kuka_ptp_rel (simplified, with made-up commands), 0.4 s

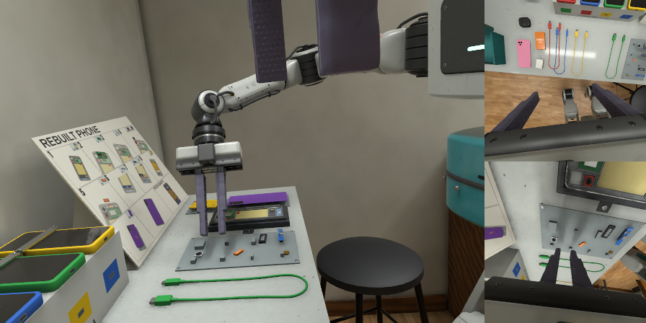R joints 93 70 -105 95 -62 60 -63, 476 -288 55, 11 51 -86, -98 21 0, 23. L joints 132 29 -103 91 -53 98 -120, 421 126 326, 0 0 -100, 0 -100 0, 128. Torso joints 279. Camera 494 344 313, -14 -97 -21, -98 16 -11

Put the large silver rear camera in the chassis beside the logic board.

R: PTP_REL {A1 10.47, A2 -15.99, A3 -10.09, A4 -1.18, A5 -16.89, A6 7.99, A7 44.60}
R: GRIP(27.3)
L: PTP_REL {A1 0.39, A2 -0.30, A3 0.23, A4 -0.78, A5 0.34, A6 0.68, A7 -0.21}
SET_torso({t1 -5.3})
